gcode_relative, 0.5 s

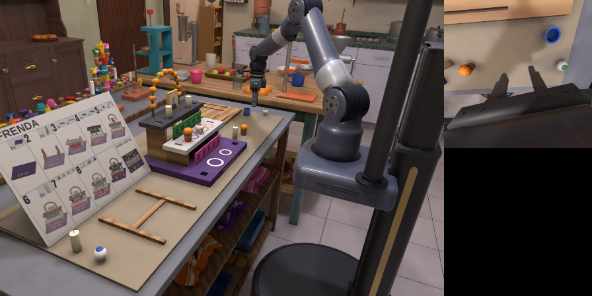R 472 -340 112, 0 0 -100, 22 -97 0, 46. Base. Camera 14 1088 595, 36 -83 -44, -91 -41 4

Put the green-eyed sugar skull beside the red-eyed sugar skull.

G91 G1 X-14.1 Y-98.8 Z-24.8 A0.1 B0.2 C-19.8 S45.7
